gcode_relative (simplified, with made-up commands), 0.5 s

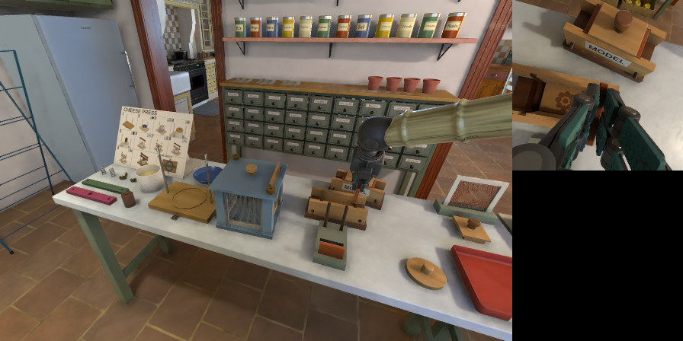R 811 -258 161, 43 -13 -90, -29 -96 0, 9. Base. Camera 140 9 581, 86 10 -51, 11 -99 0

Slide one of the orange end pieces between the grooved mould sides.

G91 G1 X5.7 Y-3.7 Z-6.5 A0.0 B-0.2 C3.7 S0.1
